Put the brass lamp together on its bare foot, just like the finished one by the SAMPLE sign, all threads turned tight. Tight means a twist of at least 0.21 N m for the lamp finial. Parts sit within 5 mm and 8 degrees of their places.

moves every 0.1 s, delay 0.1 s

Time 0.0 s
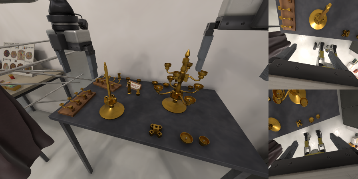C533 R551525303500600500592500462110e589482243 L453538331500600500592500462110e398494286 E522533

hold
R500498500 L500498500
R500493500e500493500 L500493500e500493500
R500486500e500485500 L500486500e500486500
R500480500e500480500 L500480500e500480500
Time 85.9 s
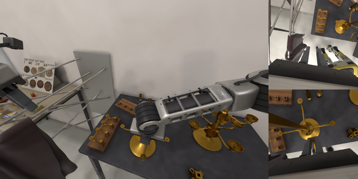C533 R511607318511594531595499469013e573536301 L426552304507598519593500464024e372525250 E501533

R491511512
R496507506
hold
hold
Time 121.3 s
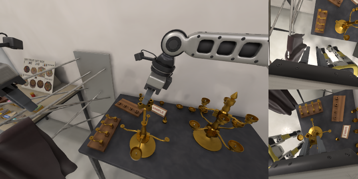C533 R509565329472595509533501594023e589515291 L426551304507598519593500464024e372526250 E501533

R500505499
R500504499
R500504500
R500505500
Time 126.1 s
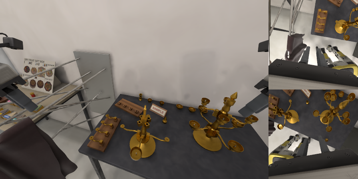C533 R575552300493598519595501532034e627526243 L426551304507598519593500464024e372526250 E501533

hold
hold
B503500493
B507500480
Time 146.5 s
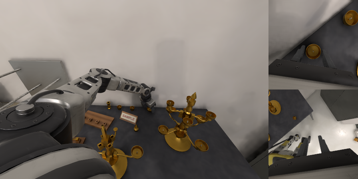C533 R603552222509598518589500454034e597525146 L529637392528594520558500419055e462551344 E548533

L500500500500500500460
L500500500500500500490
L500500500500500500490
L500499500500500500490
L500494500
L500488500
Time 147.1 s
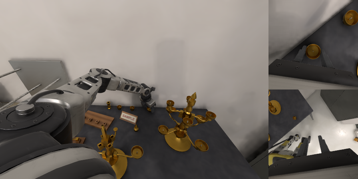C533 R603552222509598518589500454034e597525146 L529637392528594520558500418047e461551344 E548533

L500481500
L500478500
L500484500
hold
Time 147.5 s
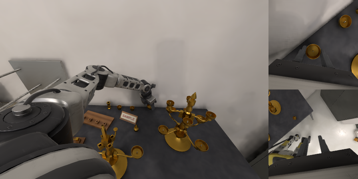C533 R603552222509598518589500454034e597525146 L529630392528594520558500419047e459548345 E548533

hold
hold
L490490492500508500500e485490500
L478480483500518500500
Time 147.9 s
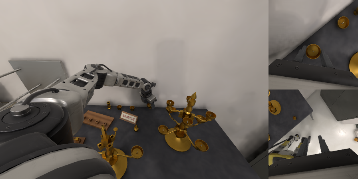C533 R603552222509598518589500454034e597525146 L529628391529594519557500418047e459547345 E548533

L470479479500526500500
L468484477500533500500
L469487479500536500500
L470489481500537501500
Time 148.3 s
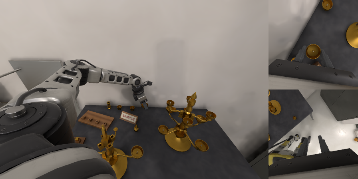C533 R603552222509598518589500454034e597525146 L516620382534594507518500402047e443542343 E548533

L471490482499537501500
L472490483499537500500
L473490483500536500500
L473490483500536500500
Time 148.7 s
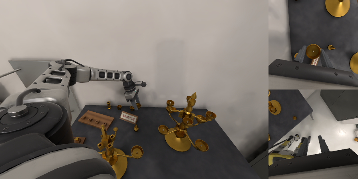C533 R603552222509598518589500454034e597525146 L502615374531594486457501410047e431541338 E548533

L475490482500537500500
L476490481500537500500
L477491479500536501500e493494498
L479490478500536501500
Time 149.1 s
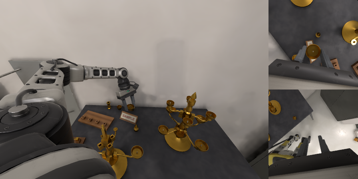C533 R603552222509598518589500454034e597525146 L492611366521594473420501440047e428540337 E548533

L480489476500536500500
L481490474499536500500
L483489472499536501500
L485489470500536501500
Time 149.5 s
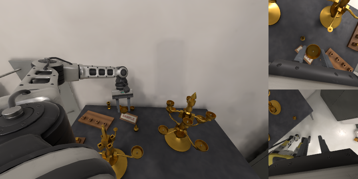C533 R603552222509598518589500454034e598525146 L483607356503594466400500491047e424539335 E548533

L487489468500535500500
L488490466500533500500
L489492467499528500500
L490495469499522500500
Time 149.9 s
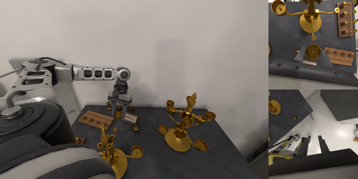C533 R603552222509598518589500454034e597525146 L477602339485594470411500546047e419538331 E548533

L493502476500513500500
L495507484
L498506492
L500502497499500500500
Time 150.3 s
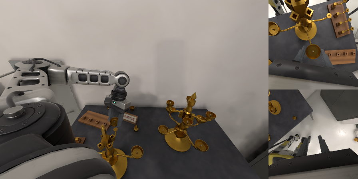C533 R603552222509598518589500454034e597525146 L475603332481594472417500556047e417538329 E548533

hold
hold
hold
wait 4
L500506500
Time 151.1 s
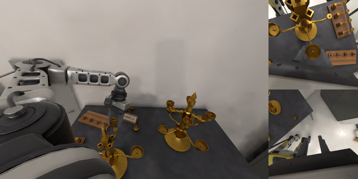C533 R603552222509598518589500454034e597525146 L475603332481594472417500556047e417538329 E548533

L499511501501500501500
L499512501
L500510500
L500507500
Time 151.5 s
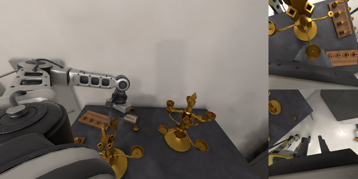C533 R603552222509598518589500454034e597525146 L475608332480594472417499556047e418538330 E548533

L500506500
L500505500
L500504500
hold
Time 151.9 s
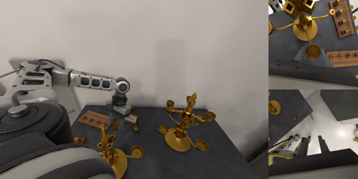C533 R603552222509598518589500454034e597525146 L475610332480594472417499556047e418539330 E548533

hold
L500500500
hold
L500500500500500500512
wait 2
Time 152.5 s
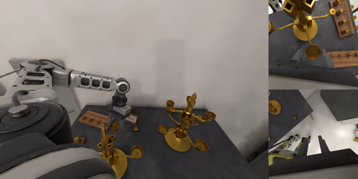C533 R603552222509598518589500454034e597525146 L475611332480594472417499556059e418539331 E548533

hold
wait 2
L501482500500498500500
L503464500500493500500
L506457499501481499500
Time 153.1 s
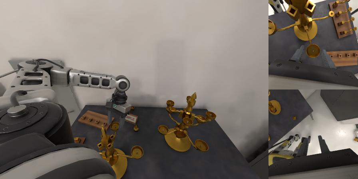C533 R603552222509598518589500454034e597525145 L475605332481594472416499554059e418538330 E548533

L508458498501469499500
L508461499502464499500
L507465500502463500500
Re500500499 L507469500502463500500e490503490
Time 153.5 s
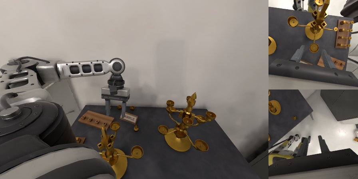C533 R603552222509598518589500454034e597525146 L478588331496595470401500512059e413537326 E548533

L508471500502463500500
L508472501501463500500
L507473501501463501500
L506473501502463501500
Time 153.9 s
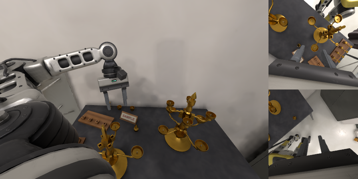C533 R603552222509598518589500454034e597525146 L482573332513596476413500450059e408537322 E548533

L507473501502463501500
L507474502501463501500
L508474502501463502500
L510473502500464502500
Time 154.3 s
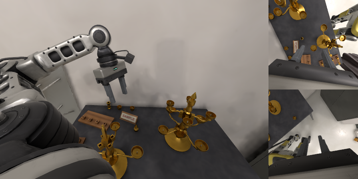C533 R603552222509598518589500454034e597525146 L484563332521597487447500415059e408537321 E548533

L512474502500464502500
L518479501500464502500
L524486501500465502500
L527493500500470501500
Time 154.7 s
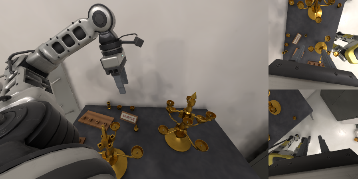C533 R603552222509598518589500454034e597525146 L491553333522598500499500400059e415534328 E548533

L527498500500475501500e527490517
L524500499500480501500e523490514
L520500499500485500500
L511501500
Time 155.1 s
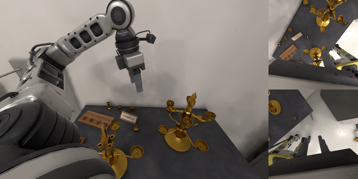C533 R603552222509598518589500454034e597525146 L502551333518598508533501406059e427530336 E548533

L503501500499498500500
L500500500
hold
hold
B500500494
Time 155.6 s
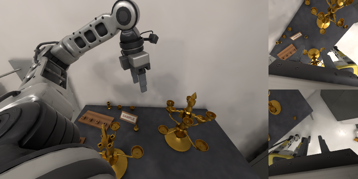C533 R603552222509598518589500454034e597525146 L504552333518598507537500407059e429529337 E548533

B500500484
B500500472
L501500500 B500500461
R500500499 L501500500 B500500452
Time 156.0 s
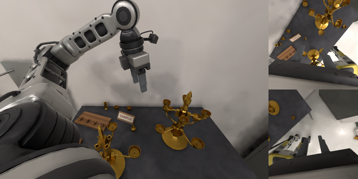C533 R603552222509598518589500454034e597525146 L504552333518598507537500407059e430529337 E548533

B500500443
R500500499 B500500436
L501500499 B500500430
B500500426
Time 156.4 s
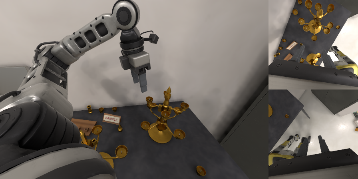C533 R603552222509598518589500454034e597525145 L504552333518598507537500407059e430529337 E548533

B500500423
B500500423
B500500424
B500500428
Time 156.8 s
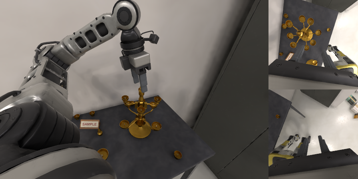C533 R603552222509598518589500454034e597525145 L504552333518598507537500407059e430529337 E548533

B500500432
B500500439
B500500447
B500500456
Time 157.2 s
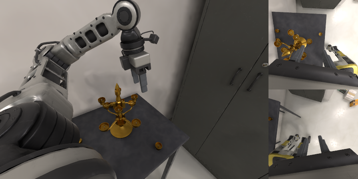C533 R603552222509598518589501454034e597525145 L504552333518598507537500407059e430529337 E548533

L499500501 B500500466
B500500477
R500500501 B500500488
L499500500 B504500497
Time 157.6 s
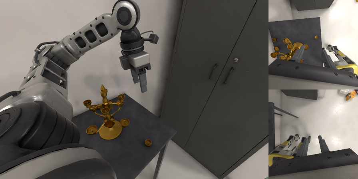C533 R603552222509598518589500454034e597525145 L504552333518598507537500407059e430529337 E548533

R500500501 B516500500
B531500500
B545500500
B554500500
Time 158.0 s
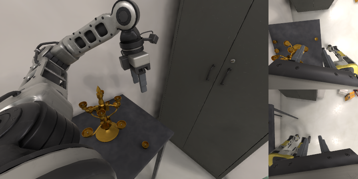C533 R604552222509598518589500454034e598525146 L504551333519598508537500407059e430529338 E548533

B557500500
B556500500
B550500500
B540500500
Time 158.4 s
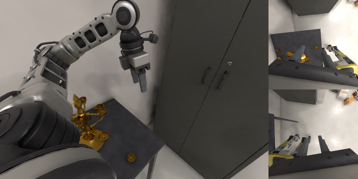C533 R603552222509598518589500454034e597525145 L504552333518598507537500407059e429529337 E548533

B526500500
B511500500
B501500502
B498500506
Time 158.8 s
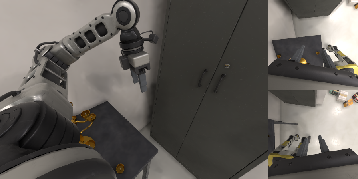C533 R603552222509598518589501454034e597525145 L504552333518598507537500407059e429529337 E548533

B499500512
B500500518
B501500523
L499500500 B501500528
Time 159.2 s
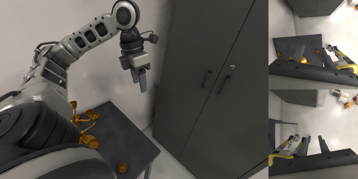C533 R603552222509598518589500454034e597525146 L504552333518598507537500407059e429529337 E548533

R500500501 B500500533
B500500538
L499500500 B500500543
B500500547
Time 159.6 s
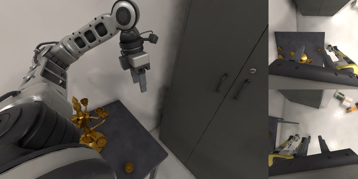C533 R603552223509598518589500454034e598525146 L504552333518598508537500407059e429529337 E548533

B500500551
B500500556
B500500560
B500500563
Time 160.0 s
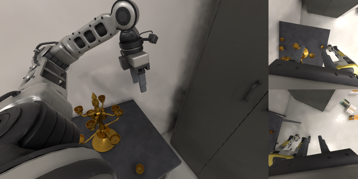C533 R603552223509598518589500454034e599525148 L504552333518598507537500407059e426529336 E548533

B500500566
B500500570
R500500501 B500500573
L499500500 B500500576
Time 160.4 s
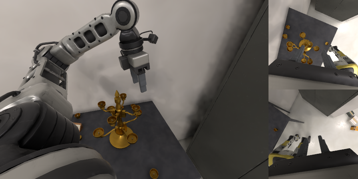C533 R603552223509598518589500454034e598525146 L504552333518598507537500407059e429529337 E548533

B500500578
B500500580
B500500582
B500500583
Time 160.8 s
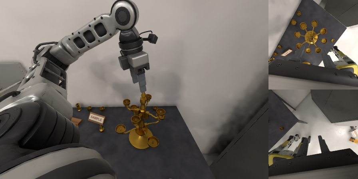C533 R604552223509598518589500454034e598525146 L503552333518598507537500407059e429529337 E548533

B500500584
B500500585
B500500585
B500500585
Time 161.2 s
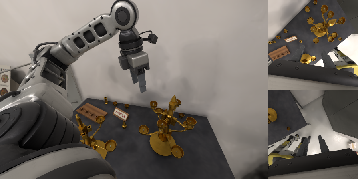C533 R604552223509598518589500454034e598525146 L503552333518598507537500407059e429529337 E548533

B500500585
B500500585
B500500584
B500500582
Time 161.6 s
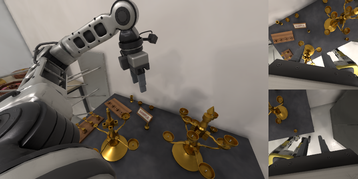C533 R604552223509598518589500454034e598525146 L503552333518598507537500407059e429529337 E548533

B500500580
B500500579
B500500577
B500500574
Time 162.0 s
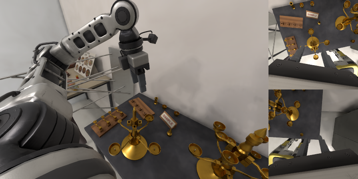C533 R604552223509598518589500454034e600525149 L503552333518598507537500407059e426529335 E548533

B500500571
B500500568
B500500564
B500500561
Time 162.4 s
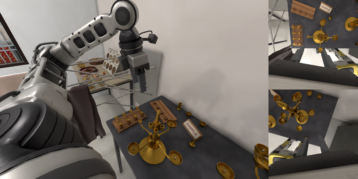C533 R604552223509598518589500454034e599525149 L503552333518598507537500407059e426529335 E548533

R500500499 B500500557
L501500500 B500500553
B500500549
B500500545
